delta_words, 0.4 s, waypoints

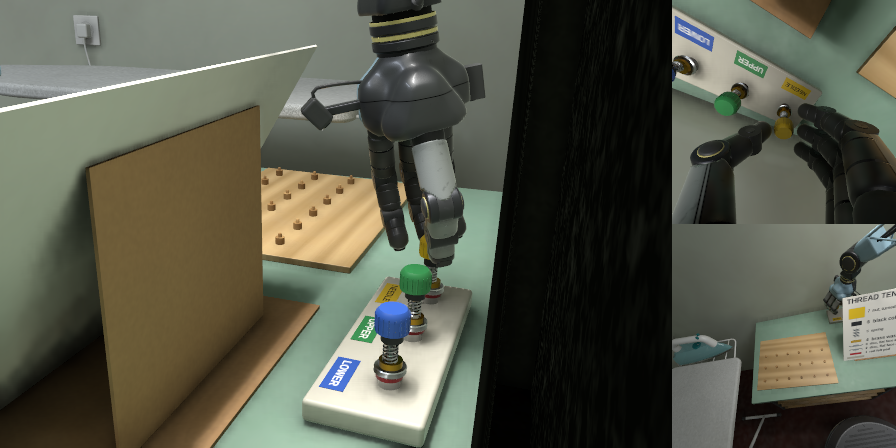R 99 220 598, 20 98 1, -11 1 99, 34, tips 0 -29 176, 30 26 178, 0 28 178, -30 26 178. Camera 1077, 1 34 94, 100 -2 0

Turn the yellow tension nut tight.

R down 1 near 2 tipaway 1 ccw 31 open 1t500499500i500500500m500499500r500501500
